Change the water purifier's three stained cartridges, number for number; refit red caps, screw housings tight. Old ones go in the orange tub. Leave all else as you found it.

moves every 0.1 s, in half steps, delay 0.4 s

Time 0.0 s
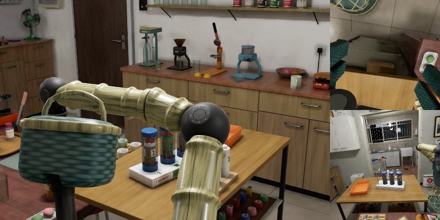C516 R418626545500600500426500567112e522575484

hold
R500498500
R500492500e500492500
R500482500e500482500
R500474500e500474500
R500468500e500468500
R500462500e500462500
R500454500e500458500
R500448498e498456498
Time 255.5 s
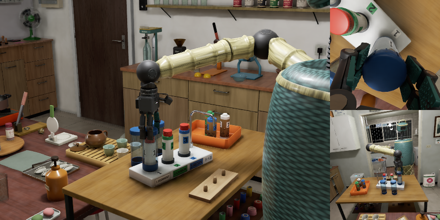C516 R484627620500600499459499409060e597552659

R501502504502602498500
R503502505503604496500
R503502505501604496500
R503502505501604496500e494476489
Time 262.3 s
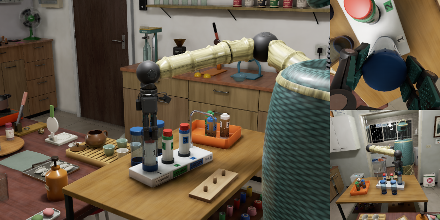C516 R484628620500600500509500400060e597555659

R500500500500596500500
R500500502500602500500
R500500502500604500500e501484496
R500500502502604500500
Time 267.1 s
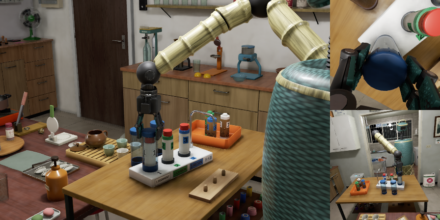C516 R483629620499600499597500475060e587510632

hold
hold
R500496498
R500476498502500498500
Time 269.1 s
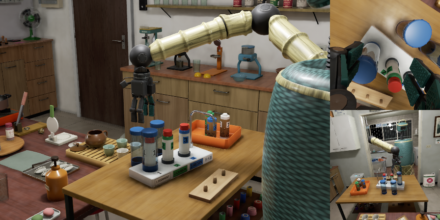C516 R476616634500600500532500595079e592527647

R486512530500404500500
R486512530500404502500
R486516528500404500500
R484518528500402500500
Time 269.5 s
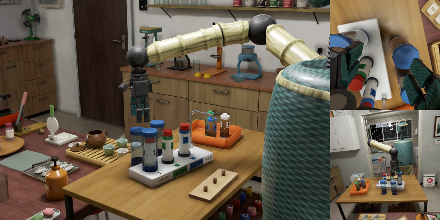C516 R473617641500600500461500592079e591537651

R485520524500402500500
R490522518500404500500
R495522513500412500500
R499514504500446500500
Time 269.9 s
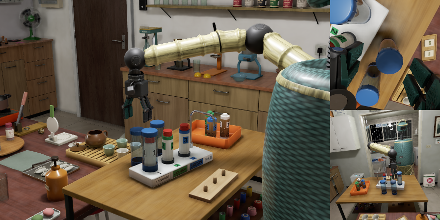C516 R471620647500600500413500550079e589546654

R500504500500480500500
hold
hold
R504516501500470502500
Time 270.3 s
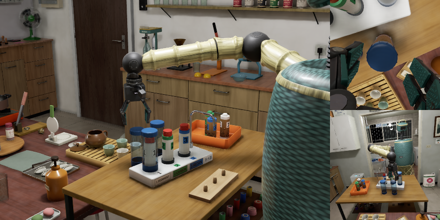C516 R468625651501600500403501476079e588554655

R509534504500436502500
R507550503500424500500
R502552500500428500500
R499544496500444500500
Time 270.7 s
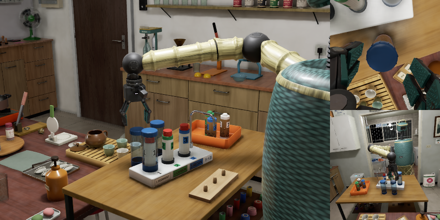C516 R468626651500600500405500469079e588555655

R498526498500464500460
R500510500500484500460
R502502500500496500460
R500500498500500500460
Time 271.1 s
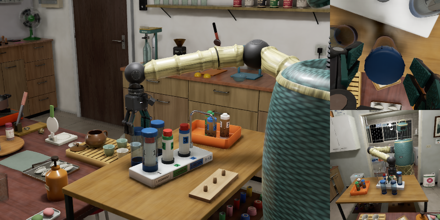C516 R470636652500600500434500424079e589562658

R500500498500500500490
R500500500500500500490
R500500500500500500490
hold
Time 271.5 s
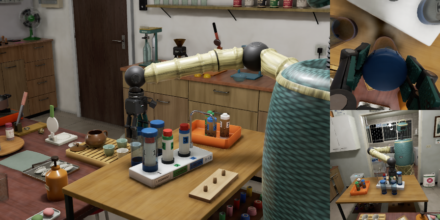C516 R470639652500600500443500418060e589564658

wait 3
R498476500500498500500
R500452498500496500500
R503422496500488500500
R505406497500482500500
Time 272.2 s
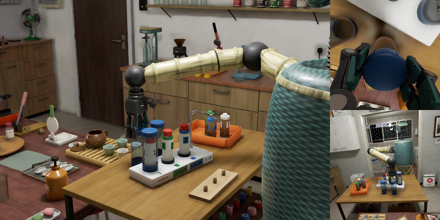C516 R470639652500600500444500417060e589564658

R507396497500480500500
R512398492500480500500
R520400490500480500500
R529400485500478500500
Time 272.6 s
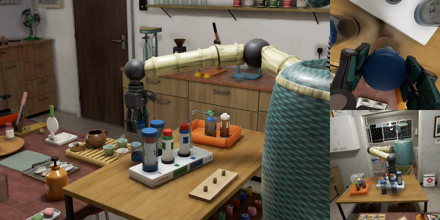C516 R470629651500600500448500415060e590560657

R545410478500478500500
R557422470500480500500
R572444463500480498500
R581464459498480498500
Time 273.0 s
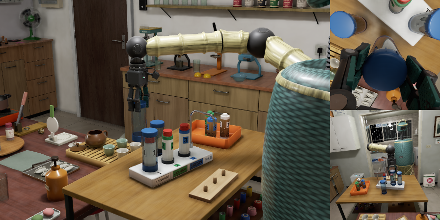C516 R473607650500600500461500408060e593549656

R581482459498480500500
R574498464498480500500
R545516476498484498500
R518526489498490498500
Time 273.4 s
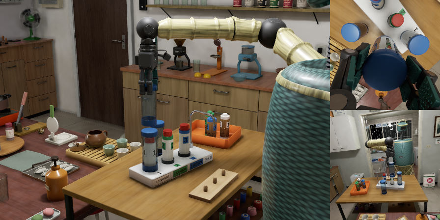C516 R485590644499600501477501403060e605541658

R501520496
R498508498
hold
hold
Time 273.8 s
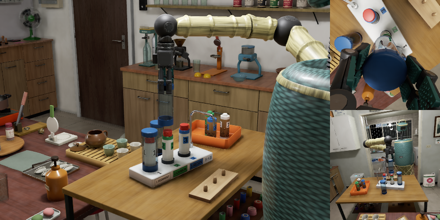C516 R500589637499600501491501400060e618540661

R504516503
R505536505
R504546503
R502550500
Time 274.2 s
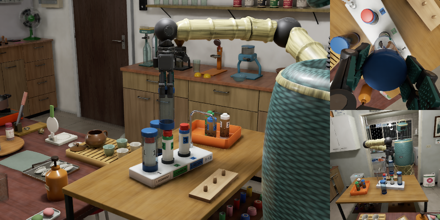C516 R500592636500600500492500400060e618541661

R500566498
R498584498
R500590500
R500584500
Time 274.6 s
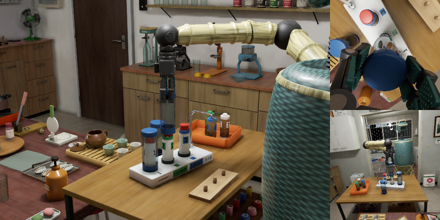C516 R501598637500600500492500400060e619544662

R500558498
R500534498e497526506
R500518498e499518504
R500514500
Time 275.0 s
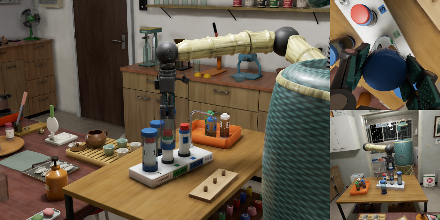C516 R501616637500600500492500400060e618552665

hold
hold
R502504500502542498500
R500504500502584498500
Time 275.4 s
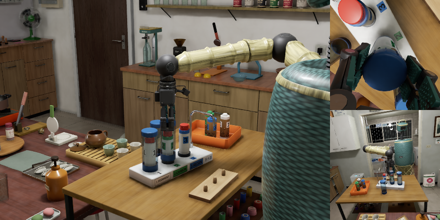C516 R501625637500600500492500400060e618557666

R500504500502600498500
R500504500502602498500
R502504500502602498500
R502504502500602498500e495484495
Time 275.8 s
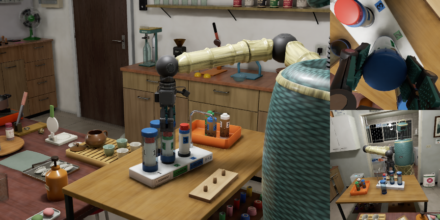C516 R501626637499600499480499402060e617557666

R502504502500604498500
R502504502500604498500
R502504502501606496500
R504504503501606496500e495482493
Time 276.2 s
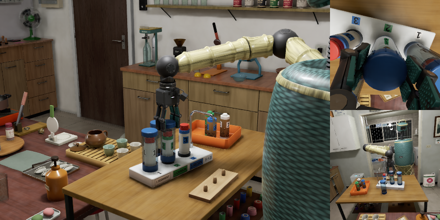C516 R501626637499600500418499443060e617552665

R504504503500606498500
R504504503498606498500
R504504503498604498500
R506504503498606498500
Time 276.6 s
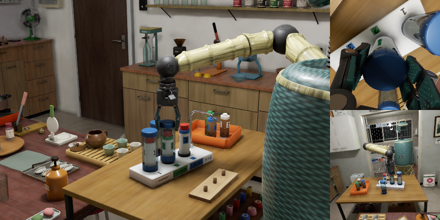C516 R500626637499600500400499507060e617547663

R506504503498604498500
R506504501498604498500
R506504501498606498500e494478491
R506504501498606498500
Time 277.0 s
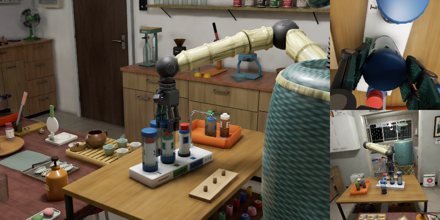C516 R500626637499600501443499582060e616543661

R506504501498604498500
R506504501498604500500
R506504501498606500500
R506504501498606500500
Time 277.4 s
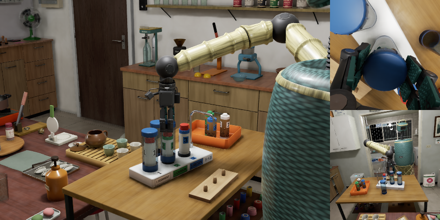C516 R500626637499600501519499598060e615536659

R506504499498606500500
R504504499498604500500
R504504499500606500500
R504504499500606500500e490466478
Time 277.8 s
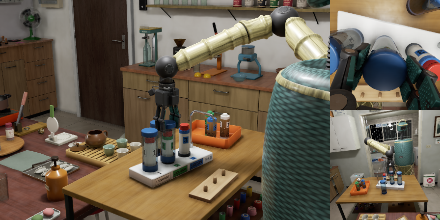C516 R500626637500600501583499556060e613529655

R504504501500604500500
R504504501502604500500
R504504501502578500500
R504504501502536498500
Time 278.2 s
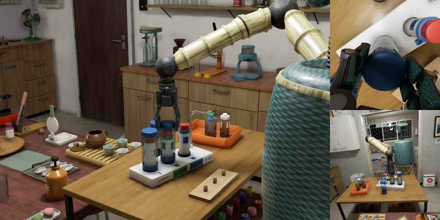C516 R500627637500600500598500480060e610521650

hold
hold
R500500500500500500500
hold
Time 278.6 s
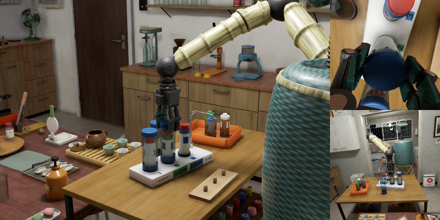C516 R501627637499600499562500422060e608514645

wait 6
R500500500500500500511
hold
hold
hold
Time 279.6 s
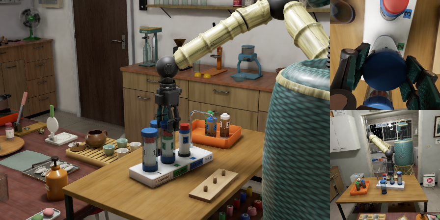C516 R501627637499600499559500419060e607513645

R498500498500498500500
R500500498502468498500
R502502500502426498500
R502504500500402500500
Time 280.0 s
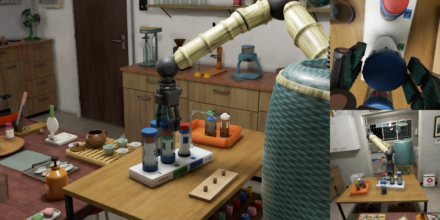C516 R501627637499600499559500419071e607513645

R502504502500396500500
R500500500500394500500
R498498498498394500500
R498500498498394500500
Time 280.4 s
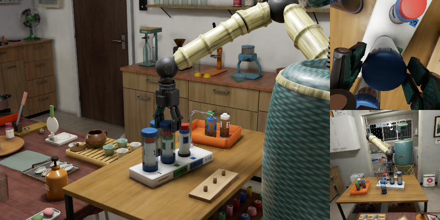C516 R501627637500600500584500446071e608516647

R500500500500394502500
R500500500500394502500
R500500498500394500500
R500500498500394500500
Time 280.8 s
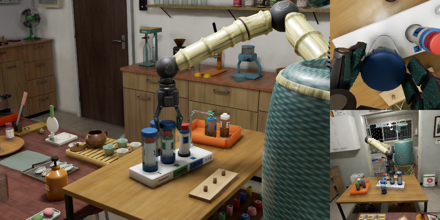C516 R501627637500600500597500523071e611525653

R498500500500396500500
R500500500500394500500
R500500498500396500500e507536516
R500500498498396500500
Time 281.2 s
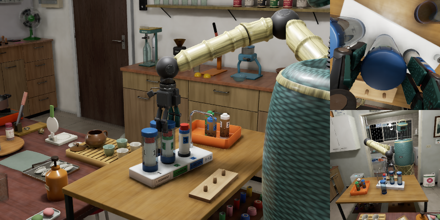C516 R501627637500600500550500587071e614533657

R500500500498398500500
R500500500500398500500
R498500498500398500500
R498500498500400500500
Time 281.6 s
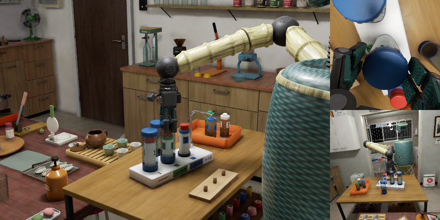C516 R501627637500600500472500596071e615540660

R500498500500400500500
R500500500500400500500
R500500498500400500500
R500500498500400500500e501524506
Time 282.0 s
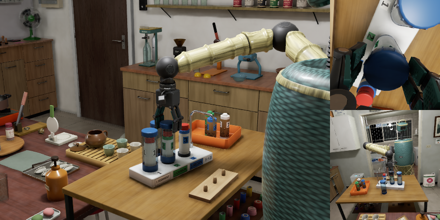C516 R501627637500600500413500549071e616546663

R500498498500398500500
R500500500500400500500
R498498500500398500500
R498500498498400500500
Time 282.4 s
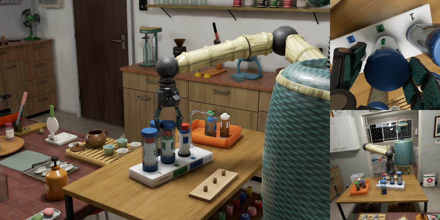C516 R501627637500600500403500475071e617550664

R500500498498400500500e501524506
R500500500500406500500
R500500500500442500500
hold
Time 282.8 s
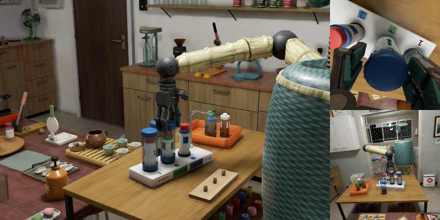C516 R501627637500600500447500415071e617554665

hold
R500500500502500500460
R500500500502500500460
R500500500500500500460
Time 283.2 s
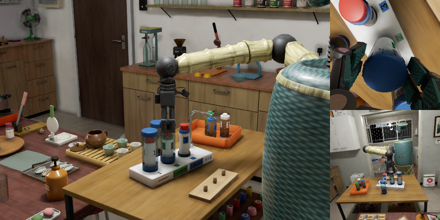C516 R501627637500600500499500400071e617558666

R500500500500500500490
R500500500500508500490
R500500500500544500490
R500500500500580500500
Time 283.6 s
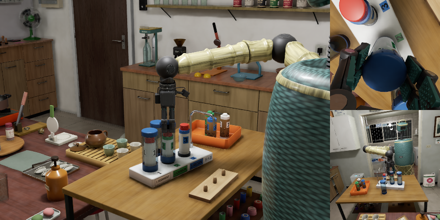C516 R501627637500600500500500400060e617557666

R500500500500598500500
R500500502500604500500e497486495
R500500502500602500500
R500500502500604500500
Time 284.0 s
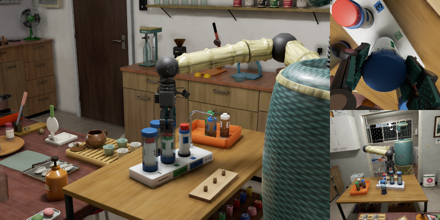C516 R501627637500600500478500403060e617557666

R501500504500604500500
R501500504500602500500e499484496
R501500504502604498500
R503500505502604498500
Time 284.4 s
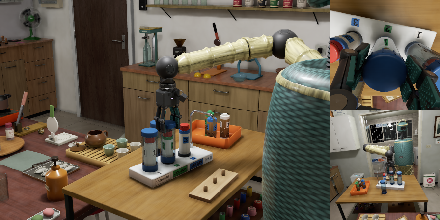C516 R501627636500600500416500445060e617553665

R503500505500604498500
R505500505500602498500e499480494
R506500503500604498500
R506500503500604498500
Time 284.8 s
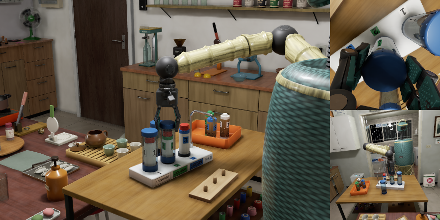C516 R500627636499600500402499520060e616549664

R506500503500602498500
R506500501501604496500
R508500502501604496500e494476489
R508500502500602498500
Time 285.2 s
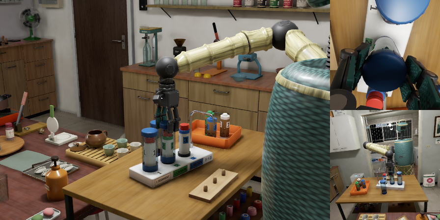C516 R500627637499600500443499582060e616544662

R508500500500604498500
R506500499498606498500
R506500499498608498500
R507500497498608498500
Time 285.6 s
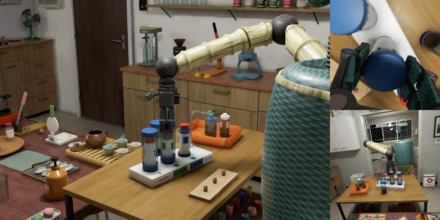C516 R500627637499600500508500600060e615538660

R507500497498608498500
R505500497498608498500
R505500497500608498500e490466480
R503500496500610498500
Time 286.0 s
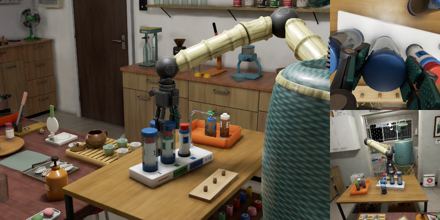C516 R500627637499600501582500557060e613531656

R503500496500608498500
R502500498500606498500
R500500498500596498500
R500500498500558498500
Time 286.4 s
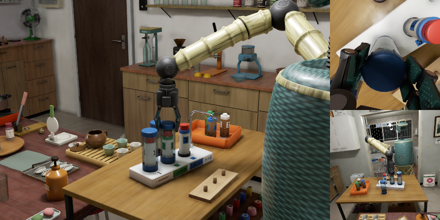C516 R501627637499600500598501479060e611524652

hold
hold
R500500500500500498510
hold
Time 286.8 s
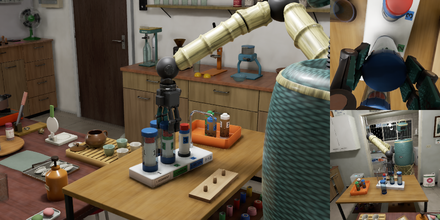C516 R501628637499600500559501419060e608515646

hold
hold
hold
R498500498500472500500
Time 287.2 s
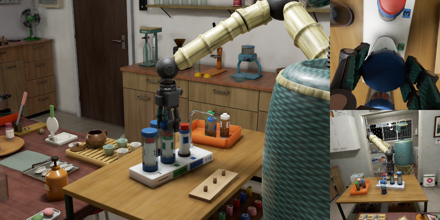C516 R501628637500600500556500417068e607514645

R498500498500428500500
R500500500500400500500
R502500502498394500500
R500500500498394500500
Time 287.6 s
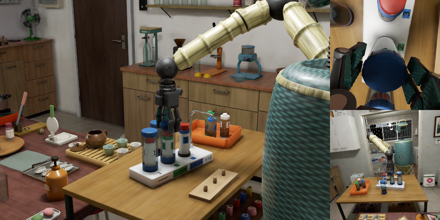C516 R501628637500600500558500418070e607514645

R500500498500394502500
R500500498500394502500
R500498500500394500500
R498500500500394500500
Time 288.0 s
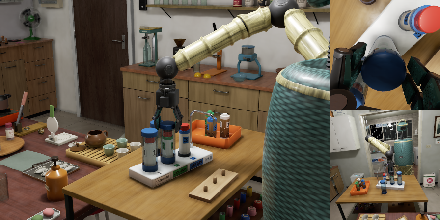C516 R501628637500600500598500479070e610521650

R498500498500394500500
R500502498500394500500
R500500498500398500500e509538518
R500500500498398500500
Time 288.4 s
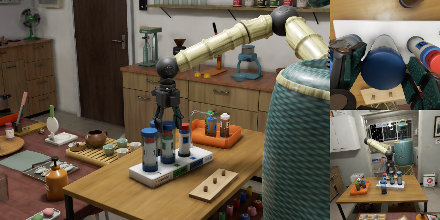C516 R501627637500600500583500556070e613530655

R500500500498398500500
R500500500500400500500
R500500498500398500500
R500500498500398500500
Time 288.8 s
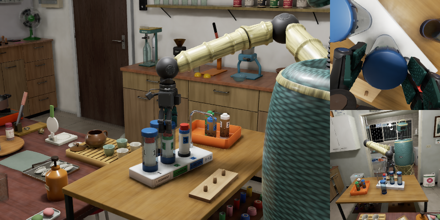C516 R501627637500600500518500598070e615537659

R498500500500398500500
R500500500500400500500
R500498498500398500500
R500500498500398500500
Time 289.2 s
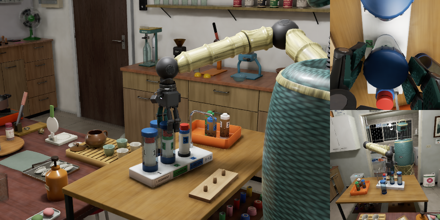C516 R501627637500600500444500583070e616543662

R500500500498398500500e502528509
R500500500498398500500
R500500500500400500500
R498500498500398500500
